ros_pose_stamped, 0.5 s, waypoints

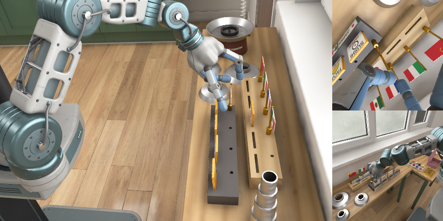R 592 271 154, 54 7 -84, 84 -3 54, 12, tips 0 7 146, 124 0 137, 0 39 158, -126 0 136. Camera 588 -527 729, -18 74 -65, 98 14 -10
pose: {position: {x: 0.5920, y: 0.2709, z: 0.1545}, orientation: {x: 0.681, y: 0.675, z: 0.226, w: 0.172}}
gripper: {position: 0.0120}
thumb: {thumb_x: 0.0000, thumb_y: 0.0075, thumb_z: 0.1462}
index: {index_x: 0.1244, index_y: 0.0000, index_z: 0.1371}
middle: {middle_x: 0.0000, middle_y: 0.0385, middle_z: 0.1577}
ring: {ring_x: -0.1261, ring_y: 0.0000, ring_z: 0.1358}

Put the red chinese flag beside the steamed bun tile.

pose: {position: {x: 0.6776, y: 0.3942, z: 0.1738}, orientation: {x: 0.674, y: 0.675, z: 0.236, w: 0.184}}
gripper: {position: 0.0129}
thumb: {thumb_x: 0.0000, thumb_y: 0.0078, thumb_z: 0.1463}
index: {index_x: 0.1261, index_y: 0.0000, index_z: 0.1353}
middle: {middle_x: 0.0000, middle_y: 0.0394, middle_z: 0.1580}
ring: {ring_x: -0.1256, ring_y: 0.0000, ring_z: 0.1357}
